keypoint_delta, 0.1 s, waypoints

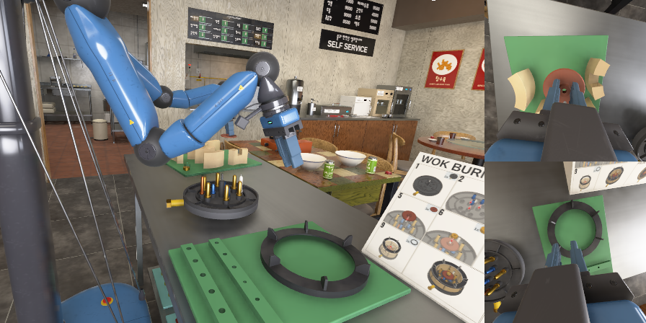R 133 172 651, 40 91 -4, 41 -22 -89, 22. L -46 251 1449, 18 98 9, 44 0 -90, 23. Base. Camera 1226, 2 27 96, 100 -7 0

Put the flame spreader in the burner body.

R500501500500499499500499499 L500499465490500516512500476 B500501500
